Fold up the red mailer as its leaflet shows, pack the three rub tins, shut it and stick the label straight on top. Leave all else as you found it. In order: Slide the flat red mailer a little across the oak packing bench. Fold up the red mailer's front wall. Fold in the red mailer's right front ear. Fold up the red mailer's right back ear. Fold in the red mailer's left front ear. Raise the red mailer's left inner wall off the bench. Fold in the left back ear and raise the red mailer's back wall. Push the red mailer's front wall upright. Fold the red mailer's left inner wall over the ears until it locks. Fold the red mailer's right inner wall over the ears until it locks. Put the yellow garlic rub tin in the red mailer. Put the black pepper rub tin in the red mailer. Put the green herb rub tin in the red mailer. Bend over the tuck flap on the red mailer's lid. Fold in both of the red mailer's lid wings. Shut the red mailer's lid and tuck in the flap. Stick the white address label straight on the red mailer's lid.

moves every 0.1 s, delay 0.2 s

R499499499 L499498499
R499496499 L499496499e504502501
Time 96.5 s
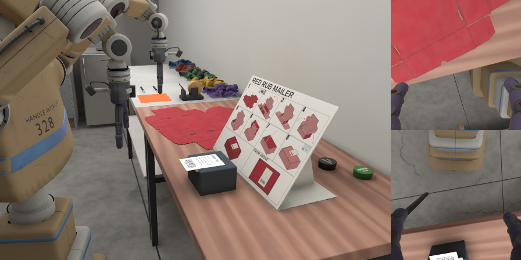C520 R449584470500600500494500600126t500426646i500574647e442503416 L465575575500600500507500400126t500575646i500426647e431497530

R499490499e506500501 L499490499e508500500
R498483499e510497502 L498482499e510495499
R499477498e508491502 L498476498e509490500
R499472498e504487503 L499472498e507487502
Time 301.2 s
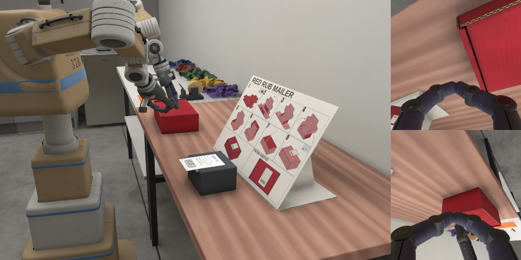C520 R472588529525574562407500538000t500488643i500504643e457510433 L482594563534594497510500599000t500506642i500495644e437509608

Rt500523488i500469479 Lt500503501 B503454505
Rt500527484i500464471 Lt500489495i500515491 B503463505
Rt500519490i500474482 Lt500476487i500532477 B502474503
Rt500512494i500482489 Lt500474483i500536471 B501484502
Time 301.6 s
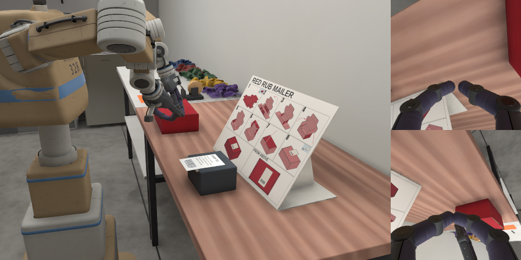C520 R478588509524574563407500536000t500491641i500502642e464509416 L488594544534594497509500600003t500511643i500491646e441509590

Rt500505497i500490495 Lt500481488i500528480
Rt500498500i500499500 Lt500488493i500520488
Rt500494502i500506503 Lt500495497i500511494
Rt500495502 Lt500501500i500502499
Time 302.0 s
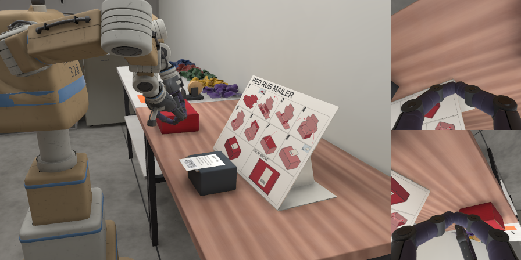C520 R480588505524574562407500536000t500491642i500502642e466509412 L489594539534594497508500600000t500505641i500496643e442509586

Rt500501500i500499499 Lt500506502i500495503
Rt500516493i500479487
Rt500527485i500465474 Lt500499500i500502500
Lt500484493i500522487
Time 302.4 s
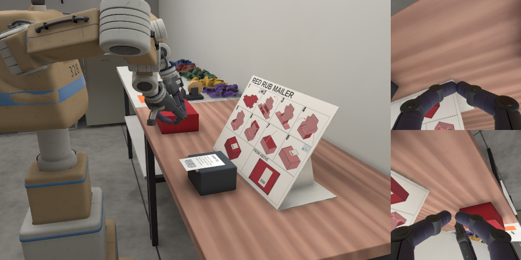C520 R480588505524574563407500536000t500488643i500504643e465510411 L489594539534594497508500600001t500510642i500493645e442509585

Rt500516491i500477485 Lt500474484i500536472
Rt500509495i500485491 Li500532474
Rt500503498i500494497 Lt500484490i500524483
Rt500496501i500503502 Lt500491495i500516490
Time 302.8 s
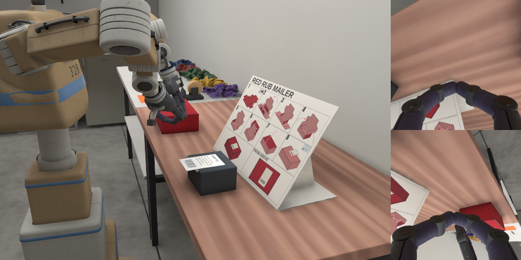C520 R480588505524574562407500536000t500491642i500502642e465510412 L489594539534594497508500600000t500505641i500496643e442509586

R499499500t500494502i500507504 Lt500497498i500507496
R503499490498494494500t500493502i500510504 Lt500504501i500498501
R508499477495487487500t500490502i500515503 Lt500506503i500495503
R511499469494484483500t500489502i500517502e482513468 Lt500504502
R511500468494482481500i500513501 Lt500493497i500511495
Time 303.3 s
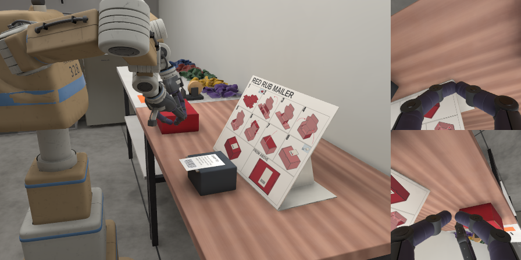C520 R481588502524574562405506530010t500484644i500510646e463511406 L489594540534594497508500600000t500509642i500494644e442509586

R511500470494483482500t500497501i500507500 Lt500479489i500529481
R511500471494484483500 Lt500472483i500537470
R512500470494484483500t500501500i500500499e477513475 Lt500479488i500530478
R512500469494483482500t500501500i500499500 Lt500486492i500522485
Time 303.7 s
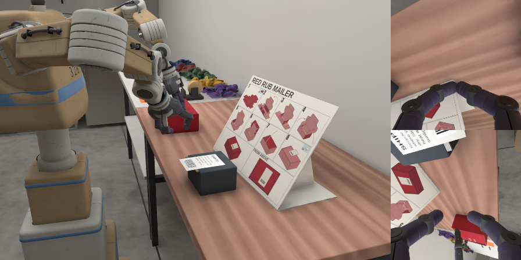C520 R487588488528573563406533504033t500475646i500524647e453516393 L489594539534594497508500600000t500506641i500496643e442509586

R511500469493483482500t500501500 Lt500493496i500514492
R512500469493483482500t500501500i500499500 Lt500499499i500505498
R512500470493483482500t500501500 Lt500506502i500496502
R511500470494483482500
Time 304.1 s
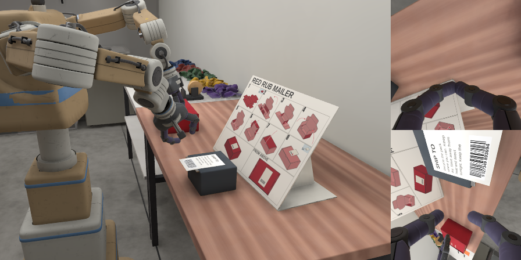C520 R492589474531571563420555477031t500476646i500524647e443520384 L489594539534594497508500600000t500506641i500495644e442509586

R511499470494483482500t500501500i500499500
R511499469494483482500 Lt500491496i500512494
R512499469493482482500i500499500 Lt500479489i500529481
R511500470494483483500 Lt500473483i500536471
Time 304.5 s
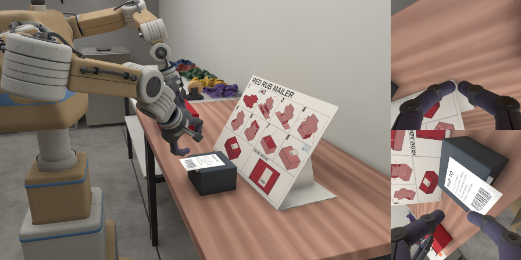C520 R498589461533569565445570454029t500477646i500523647e434523379 L489594539534594497508500600002t500511643i500492645e442509586

R507499481496489489500 Lt500480487i500529478
R502499493498496495500 Lt500487492i500522486
Lt500493496i500514493
R499498501500500500500 Lt500500499i500504498
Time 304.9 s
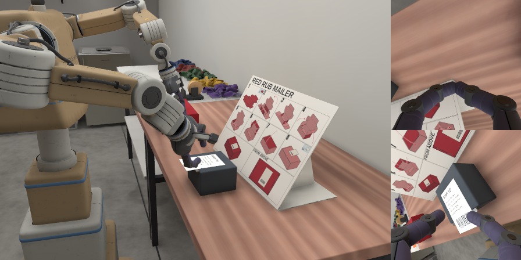C520 R502590450533567567470575440029t500477646i500522647e431524377 L489594539534594497508500600000t500505641i500495643e442509586

Lt500506502i500495503
hold
hold
Lt500490496i500514493
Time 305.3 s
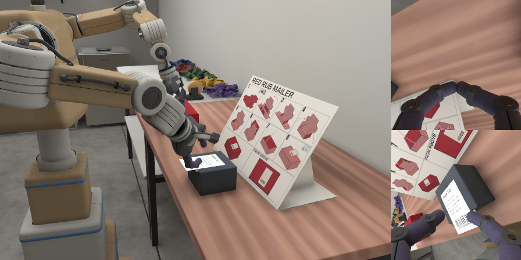C520 R502590450533567567471575440029t500477646i500522647e431524377 L489594539534594497508500600000t500510642i500493645e442509586

Lt500477488i500531479
Lt500473483i500536470
R498499501 Lt500480488i500529478
Lt500487492i500522486
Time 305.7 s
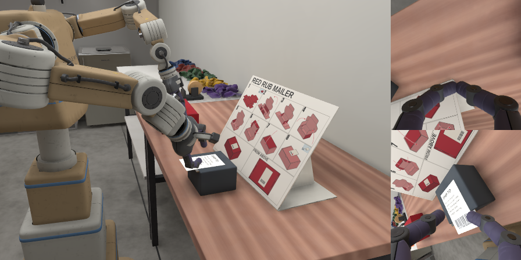C520 R502590450533567567471575440029t500477646i500522647e431524377 L489594539534594497508500600000t500506641i500496643e442509586

Lt500493496i500513492
Lt500500499i500504498
Lt500506502i500495502
hold
Li500496502
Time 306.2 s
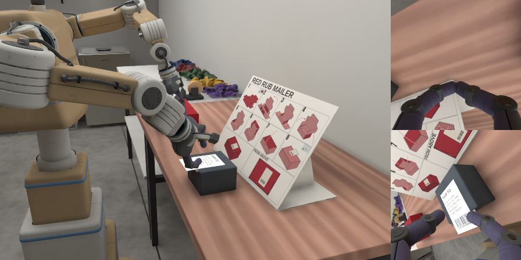C520 R502590450533567567471575440029t500477646i500522647e431524377 L489594539534594497508500600000t500507641i500495644e442509586

Lt500488495i500517491
Lt500476487i500533477
Lt500474483i500535471
Lt500482489i500527481
